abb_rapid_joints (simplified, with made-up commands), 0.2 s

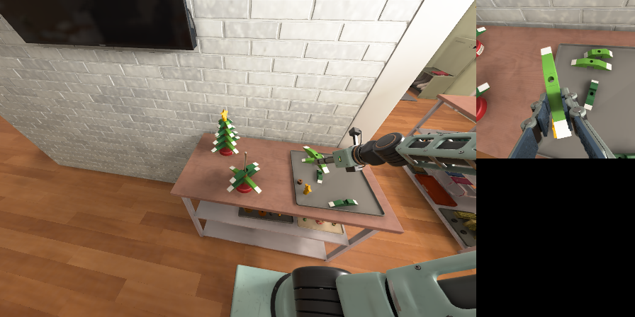R joints 87 34 68 123 -3 17 128, 522 -137 197, 58 24 -78, 40 -92 1, 20. Torso joints 309. Base. Camera 0 147 688, 70 11 -71, 15 -99 0
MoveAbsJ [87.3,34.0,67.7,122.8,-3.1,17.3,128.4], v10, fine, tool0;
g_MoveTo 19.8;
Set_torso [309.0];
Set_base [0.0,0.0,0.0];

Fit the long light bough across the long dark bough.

MoveAbsJ [90.2,32.7,75.5,125.3,-4.5,19.7,130.2], v300, fine, tool0;
g_MoveTo 0.1;
Set_base [-0.1,0.2,0.0];
